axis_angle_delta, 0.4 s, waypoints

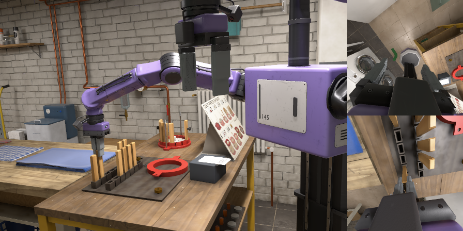R 583 -499 136, 0 1 -100, -65 76 0, 11. L 537 210 436, 0 0 -100, 0 -100 0, 94. Base. Camera 849 698 494, -44 -88 -19, -89 46 -6

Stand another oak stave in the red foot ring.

right position: -3.6 -2.4 9.2; rotation: -0.04 -0.05 -1.00 2.1; gripper: 0.0
left position: -0.1 0.0 0.0
base: 0.0 0.0 0.0
